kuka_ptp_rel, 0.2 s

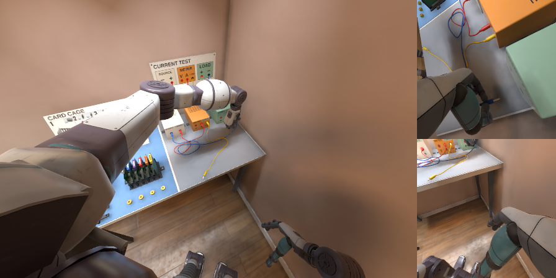R joints -30 13 10 134 40 -80 13, 231 -201 -21, -35 45 -82, 93 4 -37, 119, tips 21 -14 152, 30 130 154, 6 130 154. L joints 82 19 -97 57 -91 71 2, 838 70 55, 47 -41 -78, 65 -44 62, 0, tips 24 -43 132, 28 -69 135, 9 -55 79. Torso joints 569. Base. Head 19 49. Camera 99 24 724, 62 21 -76, 32 -95 0

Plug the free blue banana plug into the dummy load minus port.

R: PTP_REL {A1 -0.08, A2 0.02, A3 0.09, A4 0.00, A5 0.12, A6 0.08, A7 -0.08}
L: PTP_REL {A1 -0.67, A2 -1.98, A3 3.13, A4 -9.54, A5 5.65, A6 3.61, A7 -9.14}
